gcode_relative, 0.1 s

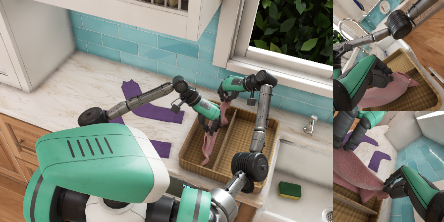R 654 -246 1088, 23 13 -96, 17 97 17, 0, tips 17 38 124, 22 53 126, 8 52 126, -12 47 122, -27 49 109. L 464 -209 1088, -3 -18 -98, 17 97 -18, 0, tips 15 -38 124, 22 -52 126, 4 -51 125, -12 -47 122, -28 -49 110. Base. Camera -366 -205 2030, 68 14 -72, 22 -98 2

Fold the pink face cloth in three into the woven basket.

T1 G91 G1 X1.9 Y9.5 Z-9.4 A-1.4 B0.1 C-0.3 S0.0
T2 G91 G1 X1.3 Y9.3 Z-8.9 A1.1 B-0.2 C0.0 S0.0
